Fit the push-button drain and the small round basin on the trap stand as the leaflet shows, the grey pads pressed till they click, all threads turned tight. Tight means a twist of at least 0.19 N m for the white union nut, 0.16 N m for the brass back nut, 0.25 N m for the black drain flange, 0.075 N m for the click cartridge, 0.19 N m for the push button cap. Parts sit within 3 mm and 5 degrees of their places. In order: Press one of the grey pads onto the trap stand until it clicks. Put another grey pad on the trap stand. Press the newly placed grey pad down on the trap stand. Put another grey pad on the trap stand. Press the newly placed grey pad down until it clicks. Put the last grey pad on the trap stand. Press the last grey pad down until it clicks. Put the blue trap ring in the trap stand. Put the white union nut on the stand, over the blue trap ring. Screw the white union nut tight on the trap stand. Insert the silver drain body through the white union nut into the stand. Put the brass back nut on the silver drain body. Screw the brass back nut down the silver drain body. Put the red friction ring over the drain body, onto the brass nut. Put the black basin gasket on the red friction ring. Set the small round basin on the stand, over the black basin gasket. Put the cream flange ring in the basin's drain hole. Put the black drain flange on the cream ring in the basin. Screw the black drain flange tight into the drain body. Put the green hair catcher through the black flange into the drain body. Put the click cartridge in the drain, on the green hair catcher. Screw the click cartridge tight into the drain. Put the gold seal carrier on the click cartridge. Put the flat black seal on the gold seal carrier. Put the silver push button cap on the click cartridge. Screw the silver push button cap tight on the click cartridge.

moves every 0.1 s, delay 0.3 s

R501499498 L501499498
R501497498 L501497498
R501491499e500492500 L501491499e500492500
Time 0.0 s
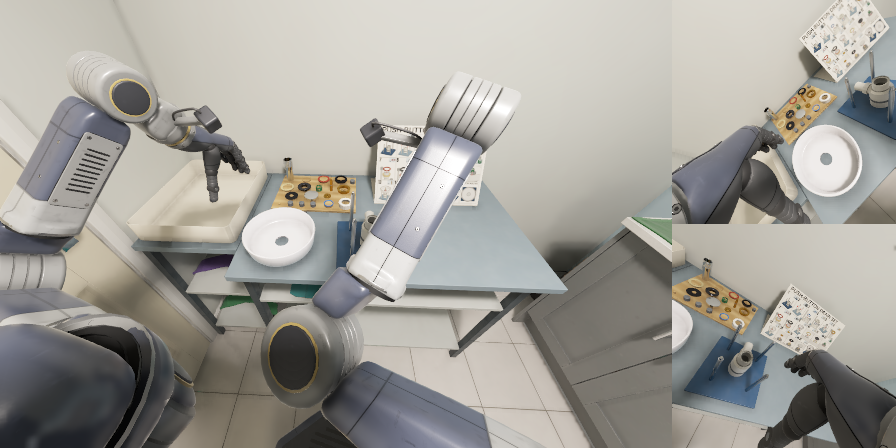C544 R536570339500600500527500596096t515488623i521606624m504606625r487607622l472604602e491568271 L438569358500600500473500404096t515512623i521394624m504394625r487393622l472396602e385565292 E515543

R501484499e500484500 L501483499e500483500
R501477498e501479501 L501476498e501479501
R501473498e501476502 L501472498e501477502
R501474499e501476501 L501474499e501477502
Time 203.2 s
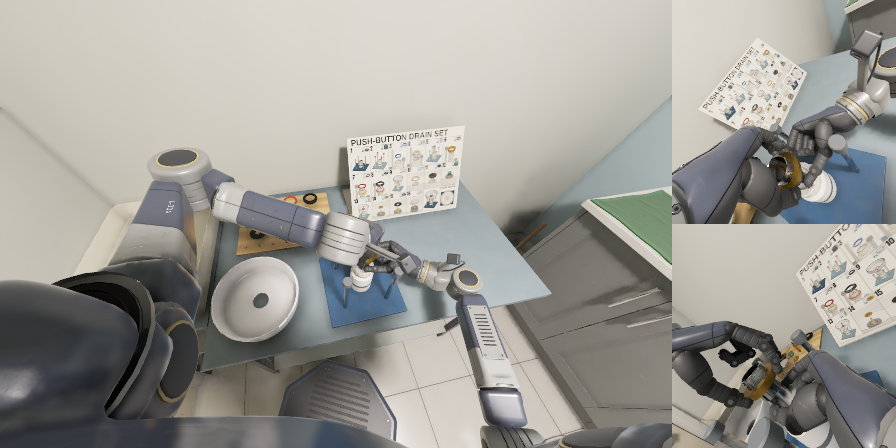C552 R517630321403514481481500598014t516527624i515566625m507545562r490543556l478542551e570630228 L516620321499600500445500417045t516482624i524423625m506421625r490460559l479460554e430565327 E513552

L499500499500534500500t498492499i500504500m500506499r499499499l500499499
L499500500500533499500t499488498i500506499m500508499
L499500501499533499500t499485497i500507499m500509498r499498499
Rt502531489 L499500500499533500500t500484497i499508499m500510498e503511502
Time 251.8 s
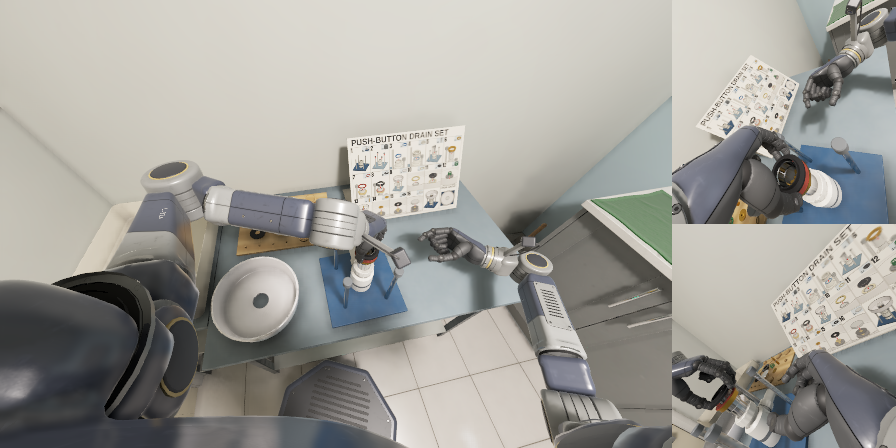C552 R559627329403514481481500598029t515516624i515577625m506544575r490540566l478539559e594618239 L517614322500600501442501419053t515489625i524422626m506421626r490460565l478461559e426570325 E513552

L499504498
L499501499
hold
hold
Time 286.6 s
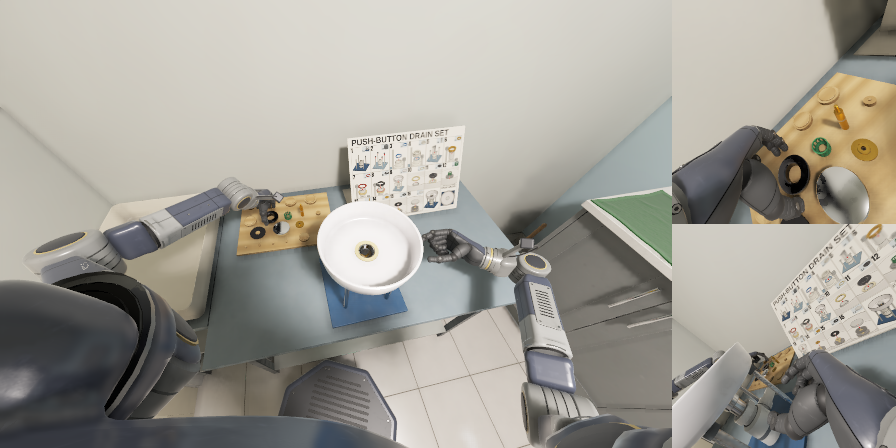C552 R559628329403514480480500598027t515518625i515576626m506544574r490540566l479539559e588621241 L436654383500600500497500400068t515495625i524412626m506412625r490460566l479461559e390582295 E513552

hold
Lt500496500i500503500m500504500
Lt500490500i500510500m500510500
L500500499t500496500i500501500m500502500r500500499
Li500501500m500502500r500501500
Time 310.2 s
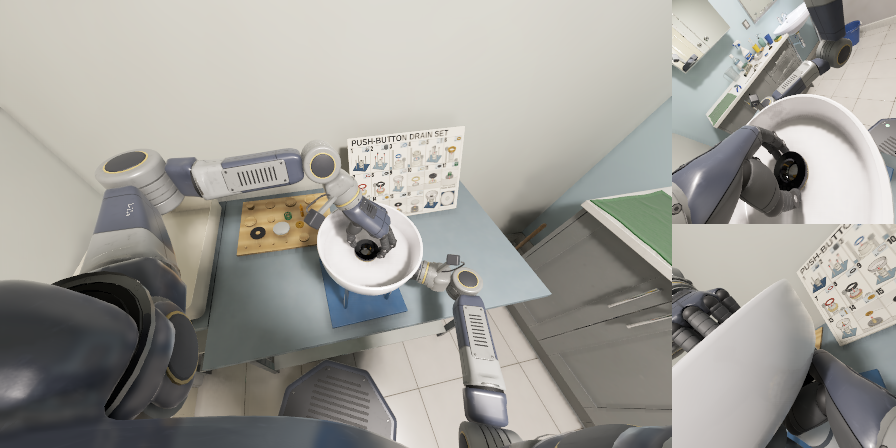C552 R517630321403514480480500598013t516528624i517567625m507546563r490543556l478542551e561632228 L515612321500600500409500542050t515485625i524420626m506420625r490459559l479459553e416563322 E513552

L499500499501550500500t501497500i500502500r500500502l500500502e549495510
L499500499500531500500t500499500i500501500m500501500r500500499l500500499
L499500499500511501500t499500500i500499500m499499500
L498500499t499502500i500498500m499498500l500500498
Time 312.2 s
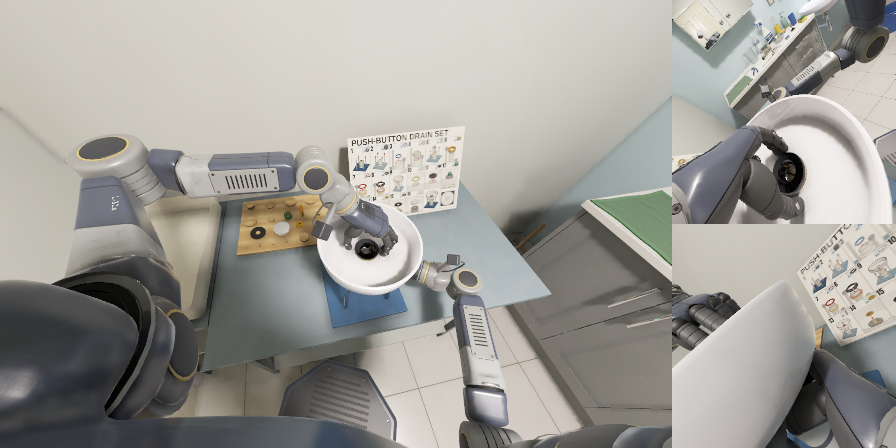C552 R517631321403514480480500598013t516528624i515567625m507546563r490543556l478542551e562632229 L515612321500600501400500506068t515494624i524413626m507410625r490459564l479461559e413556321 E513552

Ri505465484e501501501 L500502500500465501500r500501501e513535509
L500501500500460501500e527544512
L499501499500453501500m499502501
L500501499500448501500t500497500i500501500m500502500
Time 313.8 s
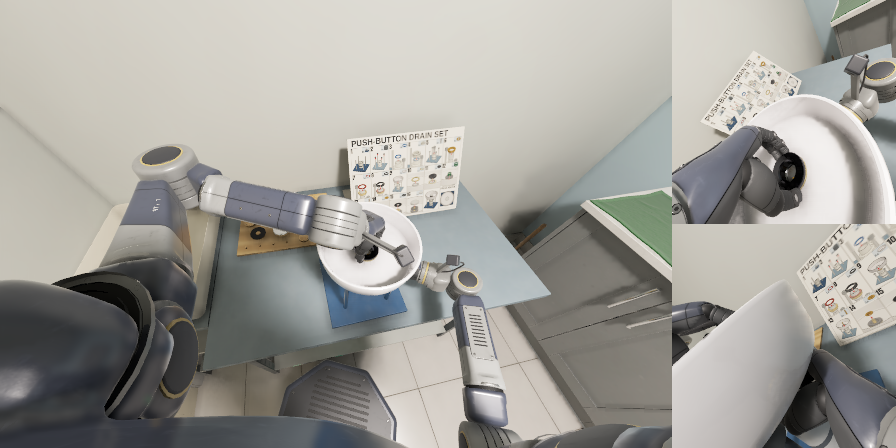C552 R517631321403514480480500598013t516528624i516567625m507546563r490543556l478542551e561632229 L515612321500600500437500422050t516485625i523419625m506420625r491460559l479460554e427563326 E513552

L500501499500539499500t499488499i500506500m500504500r500500502
L500501499500539499500t500483497i500509499m500507499r500499499l500500499
L500501499499539500500t500482497i499510499m500509498r500499497l500499498e506512503
L500501499499543501500t499489498i499507499m500506499l501499498
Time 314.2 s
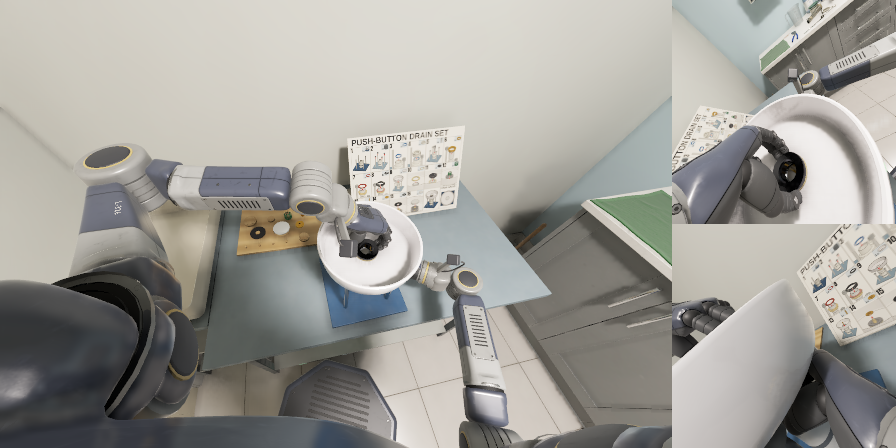C552 R517630321403514480480500598013t516528624i516567625m507546563r490543556l478542551e562632229 L515612321499600501403499476052t515486625i523418625m506419625r490459561l478460555e412559320 E513552

L501501499500547500500t499491499i499505500m501505500r500499497l501499498e528513512
L501501498500551500500t499492499l500499498
L500501498500553500500t499492499i500504500m501504500
L500501498499555501500e552499515
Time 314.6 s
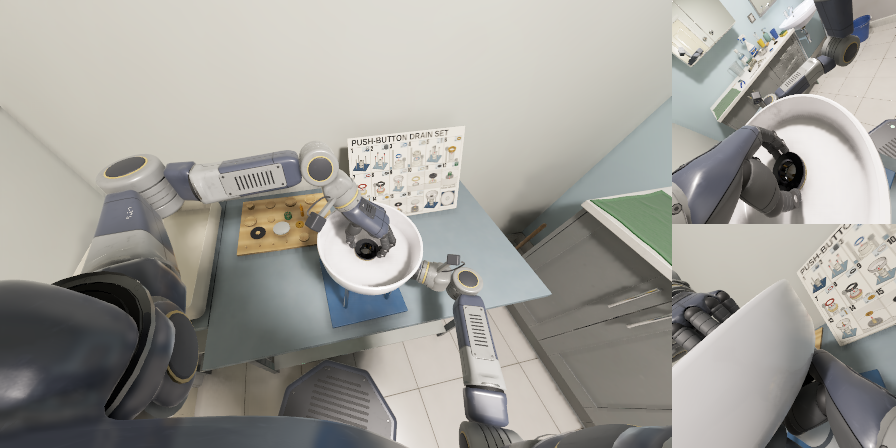C552 R517630321403514480480500598013t516528624i516567625m507546563r490543556l478542551e562632228 L515612321500600500407500537050t515485624i524419625m506420625r490458558l479459553e415565321 E513552

L500501498500554501500t499493500m500503500
L501500498500538500500t500497500i500502500m500501500
L500500498500517501500t501500500i500499500m500499500
Lt500501500i500498500m500498500
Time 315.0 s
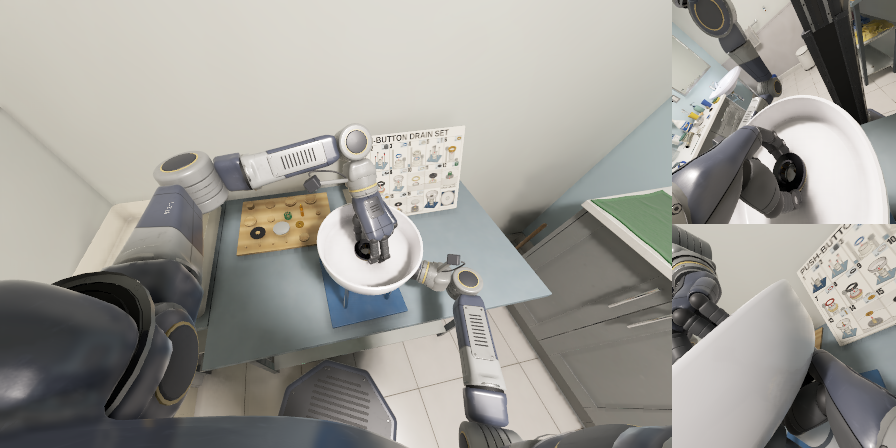C552 R517630321403514480480500598013t516528624i516567625m507546563r490543556l478542551e562632228 L515612321500600500461500592051t515486624i524419625m506420625r490458557l478458551e432567327 E513552

L499500499500501500500t500502500i500496500m500497500
L499500499t500503500i500496500m500495500
Li500498500
Lt500503500m500496500
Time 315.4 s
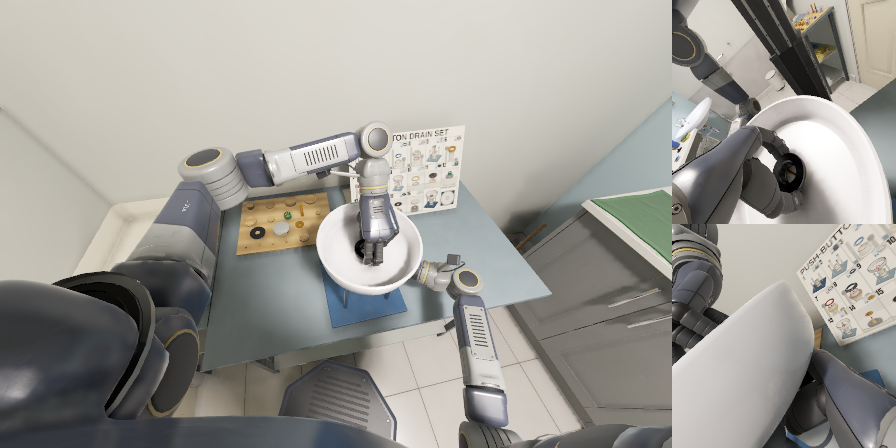C552 R517630321403514480480500598013t516528624i516567625m507546563r490543556l478542551e561632228 L515612321500600500484500599054t516488625i524418625m506419625r490458557l478458551e442566329 E513552

Rt505537483
Lt499502500
hold
hold
Lm501499501
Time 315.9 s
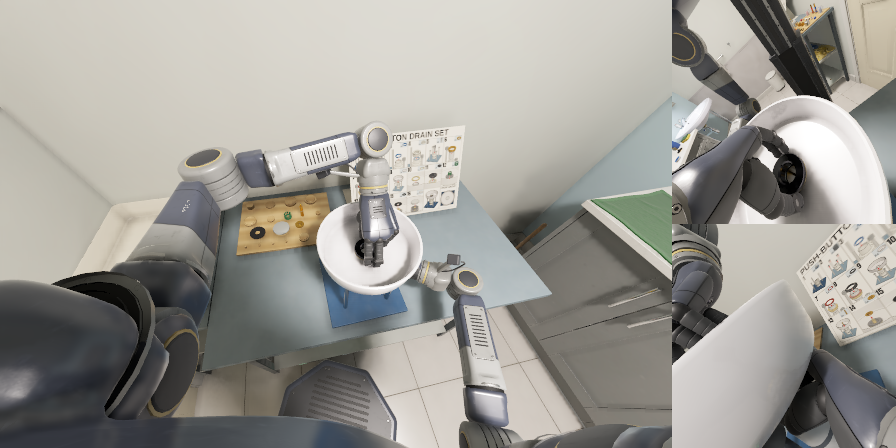C552 R517630321403514480480500598013t516528624i516567625m507546563r490543556l478542551e562632228 L515612321500600500485500599061t515491625i524415625m506414625r490458557l478458551e442566329 E513552

Lt500501499
Lm501500501
R499499499 Lt500500499
Lt500499500
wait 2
L499501499500478500500t500503501i500497500m500498500r500501502l501501502e478501497
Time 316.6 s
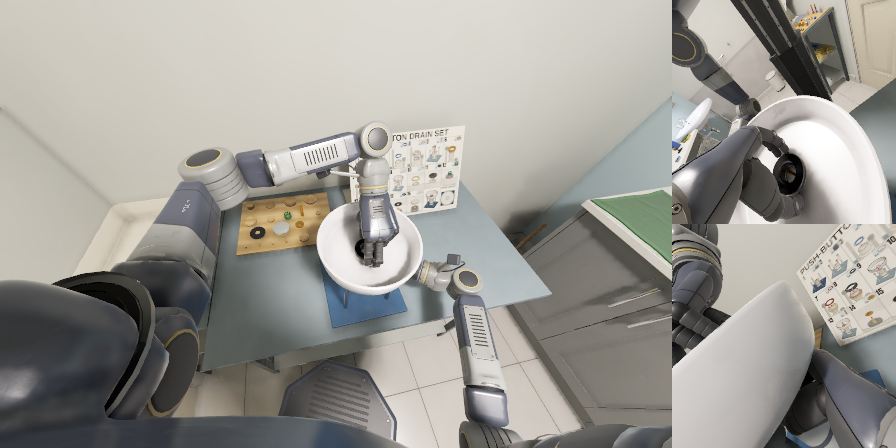C552 R517630321403514480480500598013t516528624i516567625m507546563r490543556l478542551e561632228 L515612321500600500485500599062t515492624i524415625m507414626r490458557l478458551e442566329 E513552

L499501499501455500500m499497500l500501503
L498501499501447500500r500502506l501502505e450504488
L499502499500446500500r500500504l500501503
L500502500500446500500r500501503l500500503e458493485
L500502500501448500500m499500500r500500502l500500502e465476487
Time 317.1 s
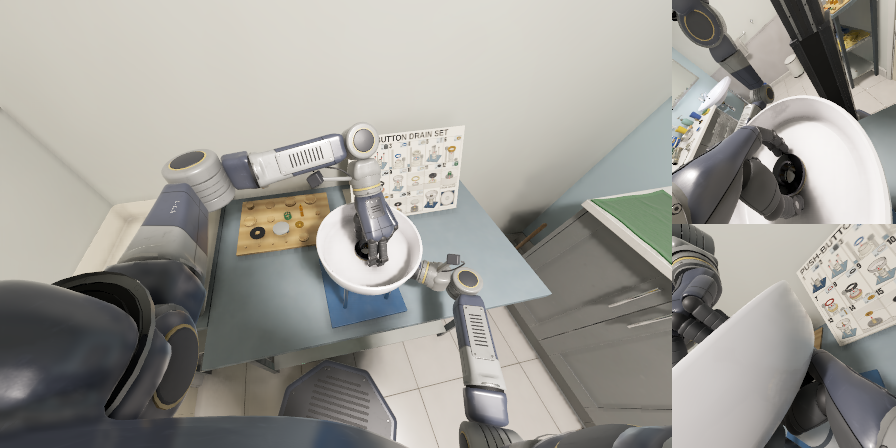C552 R517630321403514480480500598013t516528624i516567625m507546563r490543556l478542551e561632228 L515612321500600500454500589066t515493624i524413625m507413625r490458558l478459553e433567327 E513552

L500502500501454500500t500499500i500501500m499501500r500501504l501501503e476467490
L499502499500461500500t500494500i499504500m500504500r500500502l501501501
L499502499500463500500t500488500i499506500m500506500r500499498l501500498e494485497
Re502502501 L499502498500463501500t501488499i499506500m500507500r500500497e502511501
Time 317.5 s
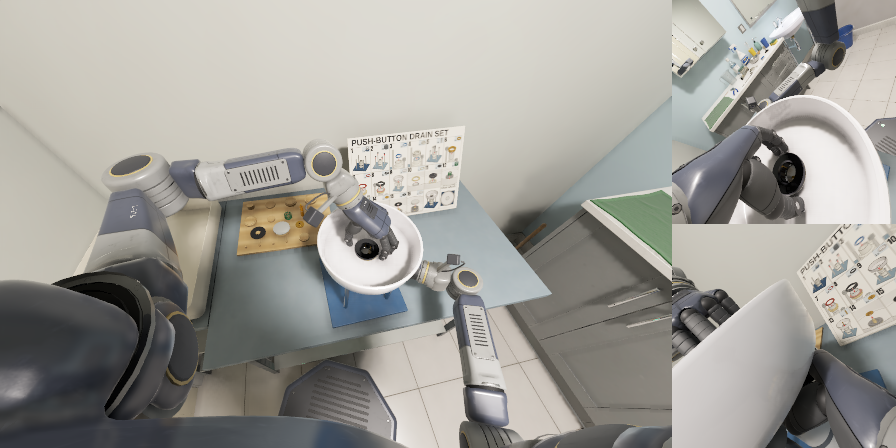C552 R517630321403514480480500598013t516528624i516567625m507546563r490543556l478542551e562632229 L515612321499600500404499529068t515494625i524413625m507411625r490460563l478460557e415563322 E513552

L500502498500462501500t501493500i500502500m500504500r500500497e510534505
L501502499501460500500t501496499i500505500m500505500r500500497l500500498e522545507
R500500499 L500502501501455500500t500503500i500503500m500502501l500500498e535533511
L500502501500450501500i499501500m500501500r500499499
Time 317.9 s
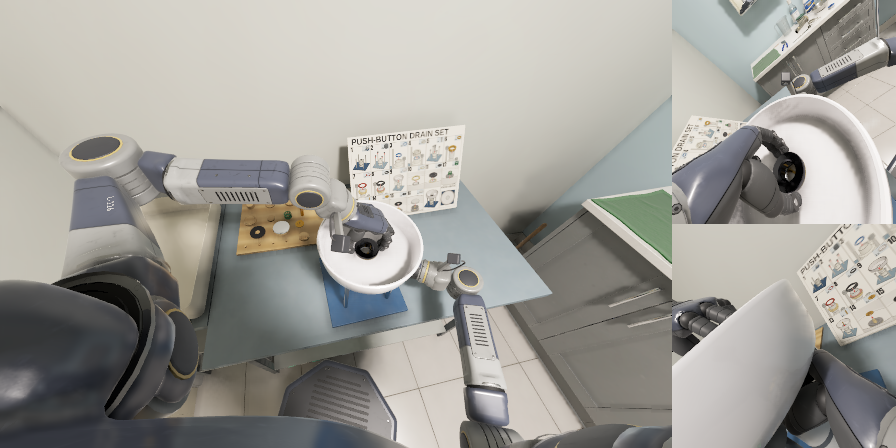C552 R517629321403514480480500598013t516528624i516567625m507546563r490543556l478542551e562632229 L515611321499600500404499472054t514486625i524417625m506416625r490459563l479460557e412557320 E513552

L500502500500447501500t500500501i499500500m500499500r500500501l500500501
L499502499501449501500t500497500i499502500m500501500r500500506l500501505e561491515
L499502499501468501500t501488499i499506500m499506500r499500504l500500503e540483509
L500502499500488501500t503478496i499511499m499511499r499500500l500499500
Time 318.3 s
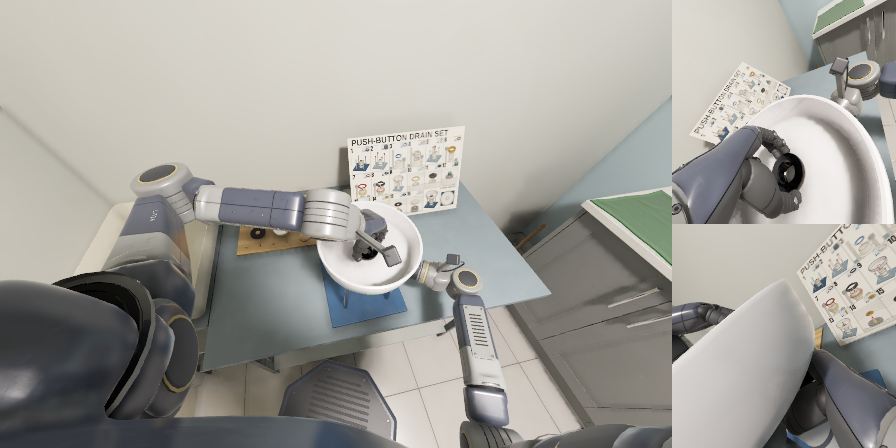C552 R517630321403514480480500598013t516528624i516567625m507546563r490543556l478542551e562632229 L516612321501600499441500419053t515486624i525419625m507418625r491459560l479460554e426571325 E513552

L499502499t505473495i499513499m499511498l501499497
L499502499500503501500t504478496i499510499m500508498r500500497
L499502499500523501500t504483498m500507499r500500497l501499498
L499502499499543501500t502488498i499507499m500505499l500500498e447495491
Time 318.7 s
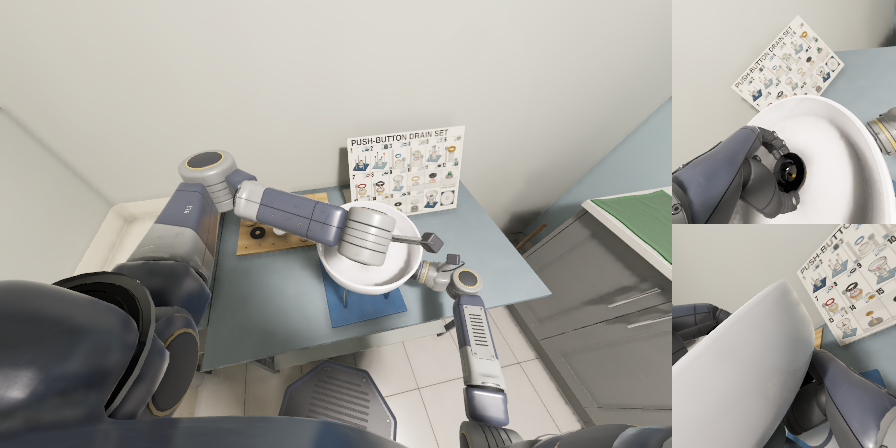C552 R517630321403514480480500598013t516528624i516567625m507546563r490543556l478542551e562632229 L515612321501600500486500401050t512485624i524420625m506420625r490459564l478460558e442567329 E513552

L498502498499551501500t500491499i500506500m501503500r500499497l500500498
L499503498499552500500t498495500i500504500m501501500l500500498e446491482
L500503497499547500500t498498500i500503500m501500500r500499499l500500499e461473485
Re501499501 L500503497499540500500t498496500r500500501l500500501e475461489
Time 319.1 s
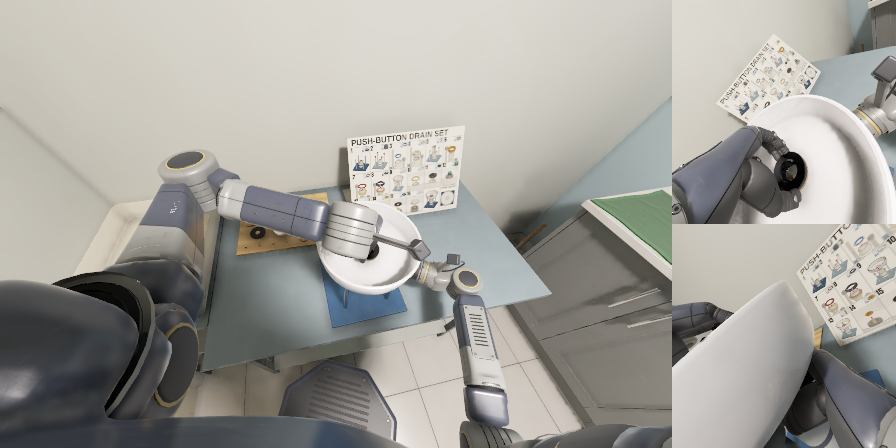C552 R517630321403514480480500598013t516528624i516567625m507546563r490543556l478542551e562632229 L515612321500600500455500411049t516485624i523420625m506421625r490459560l479459554e431566327 E513552

L500503498499537500500t499492499i500505500m500503500
L499502499499536500500t499489499i500507500m500504500r500499500l501500500
L499502499499536500500t499488498r500499498l500499498e499515500
L499502499499537500500t499489499e508514504
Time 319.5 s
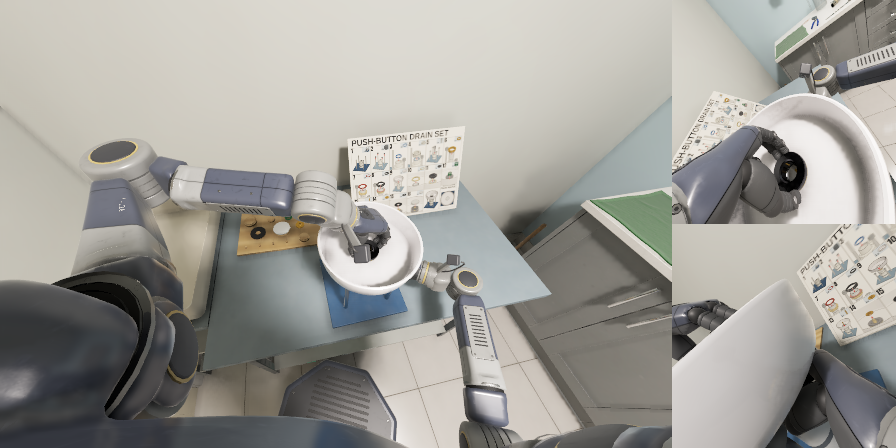C552 R517631321403514480480500598013t516528624i516567625m507546563r490543556l478542551e562632229 L515612321499600501408500460051t514486625i523419625m506420625r490459559l478460553e414555321 E513552

Rt504537483i506464484 L500502499500542500500t499491499i500506500r500499498l500499498
L500502498500547500500t499494499i500505499m501503499e525522511
L500502499500550501500t498495499l501500500
Ri507465484 L500502499500553501500t499496500i500504500m501502500r500501501l501501501e546508516
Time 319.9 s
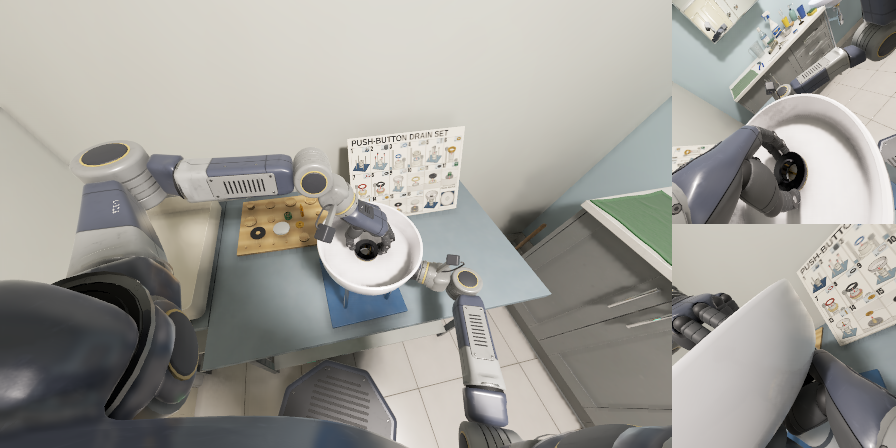C552 R517630321403514480480500598013t516528624i516567625m507546563r490543556l478542551e562632228 L515612321500600500401500512050t514484624i524419626m506420625r490458558l478459552e413558320 E513552

Rt505536484i507466485 L500502499499555501500t499495499r500501502l501501502
L500502499500554501500t500494499e555497512
L500502499500538500500t500497500i500502500m500501500r500499500l500499500
Rt504535485i506466485 L499502499500517500500t500501500i500500499m500500499r500499498l500499499
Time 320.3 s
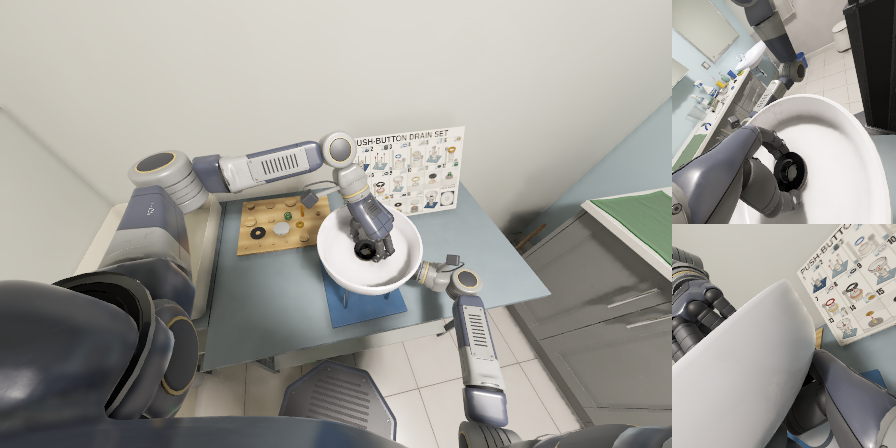C552 R517630321403514480480500598013t515528624i515567625m507546563r490543556l478542551e561632229 L515612321500600501435500576051t513485624i524420625m506420625r490457557l479459552e427565326 E513552

Lt500502500i500498499m500498499
Lt500504500i500497500m500496500r500500499
Rt504536484i505465484 Lt500505500i500496500m500496500
hold
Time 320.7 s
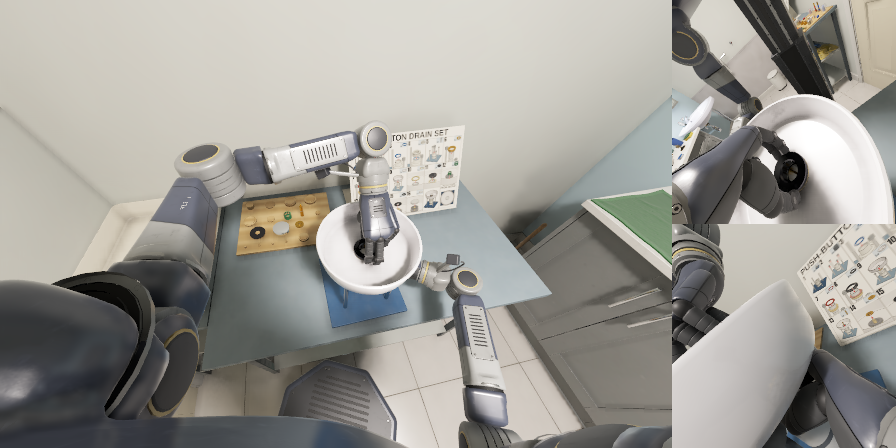C552 R516630321403514480480500598013t515528624i515567625m507546563r490543556l478542551e561632229 L515612321500600500484500599051t514485624i524419625m506420625r490457558l479459553e442564329 E513552

Rt504537483i505464483 Lt500505500i500497500m500497500
hold
Lt501504500
L500501499500499500500t501504501i500498500
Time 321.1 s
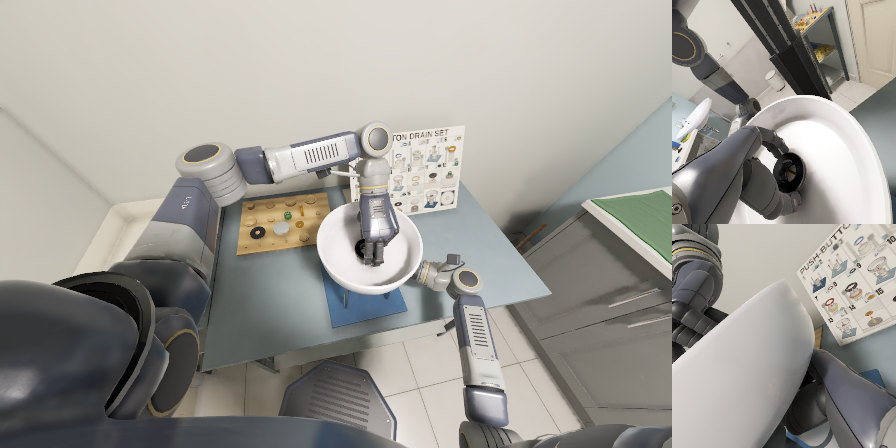C552 R517630321403514480480500598013t515528624i516567625m507546563r490543556l478542551e562632229 L515612321500600500485500599057t513488624i524415625m506416624r490457557l479458552e442564329 E513552

L499502499500484500500t502507500i500496500m500496501r500502503l500501502e484501498
Rt505536484i506465484 L499502499500462500500t502507500i500496500m500495501r500502504l500502505
L498502499500450500500t503506500i500497500r500501503e453503490
L498502500500446500500t502502500i500501500m500497501r500502503l500500503
L499502500501446500500t501498500r500502503l500500502e456492485
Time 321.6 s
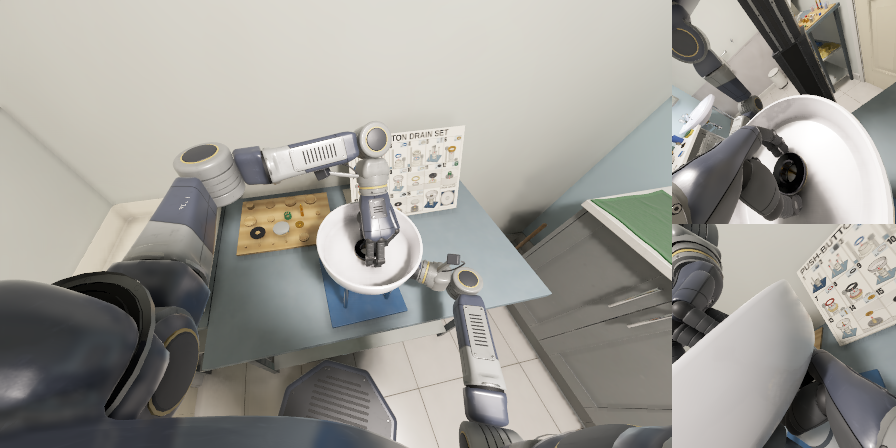C552 R517630321403514480480500598013t515528624i515567625m507546563r490543556l478542551e561632229 L515612321500600500475500597064t513493624i524413625m506413624r490458558l479459552e439564329 E513552

L500502499501447500500t500496500r500501503e462480485
Re501499500 L500502499501453500500m499501501l500500502e474467488
L500503500500461500500m499502502r500500502e488462493
Rt504535485i506466485 L499503500500466500500m498503502r500499502l501500501
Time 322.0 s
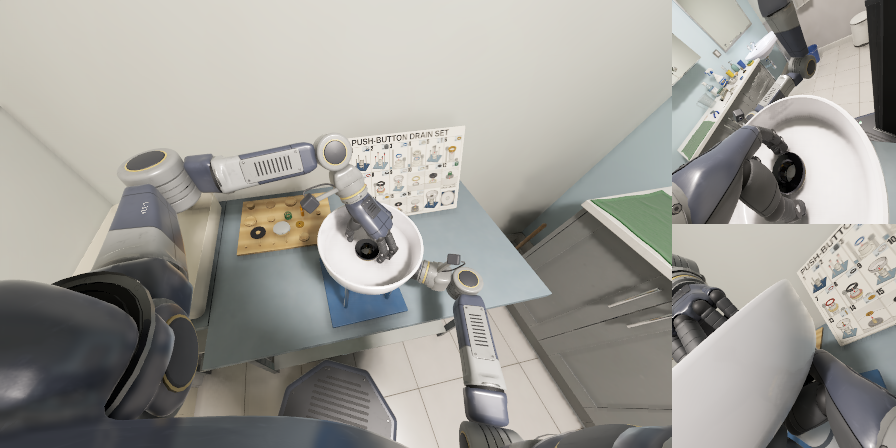C552 R517630321403514480480500598013t515528624i515567625m507546563r490543556l478542551e562632229 L515612321499600500414499552072t516497624i524412625m507408625r490461562l478460557e420563324 E513552

L499503500500467501500l501501501e502472498
L499503499500467501500m498503501e506496503
Rt504535484i505465484 L499504499500466501500m498503501e509521507
Re500500500 L499504500500464501500m499504501e516537511
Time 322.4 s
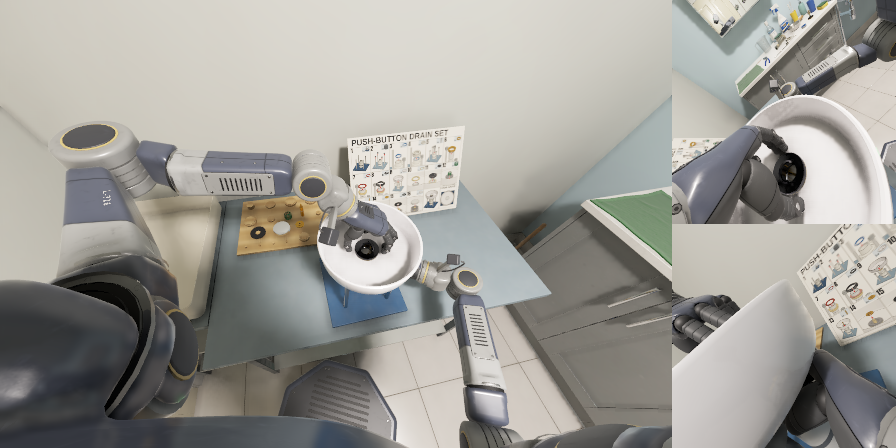C552 R517630321403514480480500598013t515528624i515567625m507546563r490543556l478542551e562632229 L515612321501600500400501492069t515494624i524412625m507409625r490461565l478460559e412549320 E513552

L498503500499458502500e530532516
Rt504537483i505464483 L499503500499452502500t500497500i500503500m499504500
L500503499499449502500t500495500m500502499
L500503499500449501500t500488500i499507500m500505499r500500498l500500498
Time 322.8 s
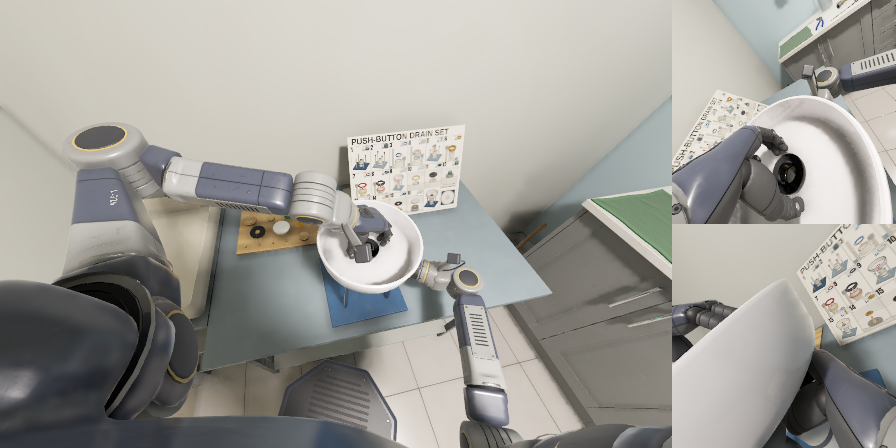C552 R517630321403514480480500598013t515528624i517567625m507546563r490543556l478542551e562632229 L515611321501600501416501445068t515494624i524412625m506410626r491460566l479461560e416554322 E513552

L499502498500466501500t501476498i499512500m500511499r500500497l500500497e542504507
L499502498500487501500t503464492i499519498m499517497
Lt504464490i499520497m499517496r500500497l501500497
L499502499500502501500t504467491i498521497m500515497r500500497
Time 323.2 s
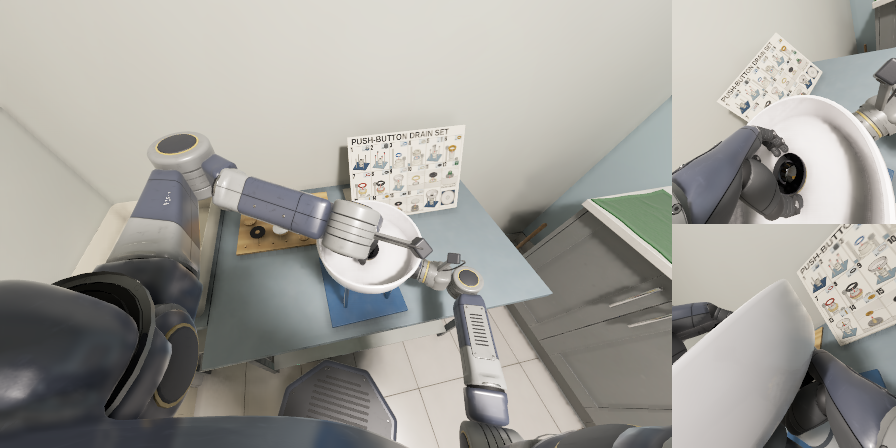C552 R517629321403514480480500598013t515528624i515567625m507546563r490543556l478542551e562632229 L515611321501600500475501403060t514490624i524416625m506414625r491460566l479461559e438559329 E513552

L499503500500520501500t503474494i498517498m500513498l501499498
L499503500499541501500t502480496i498514498m500509499r499500497l500500498e451496491
L498503499499550501500t500486498i499510499m500505500l500500498
L498503498500551500500t499490499i500508500m501502500r500499497l500500498e446492483
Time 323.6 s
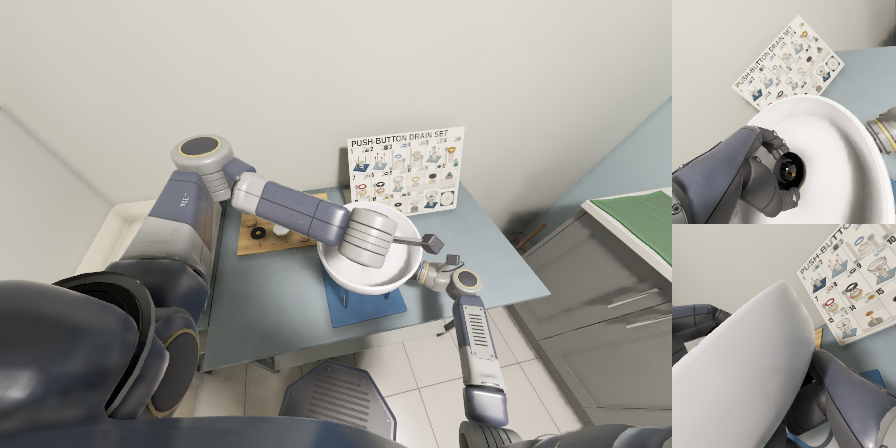C552 R517631321403514480480500598013t515528624i515567625m507546563r490543556l478542551e562632229 L516612321500600500485500401049t514483624i524418625m506420624r491460562l479461556e442561329 E513552

Re501503501 L499503498500546500500t498500500i501503500m501498500r500499497l500499498e458488483
L499503499499541500500t499501500m500498500r500498500l500499500
L499503499499539500500t498498500i500504500m500499500r500499503l500500503
L499503500499538500500t498493499i500507500m500502500
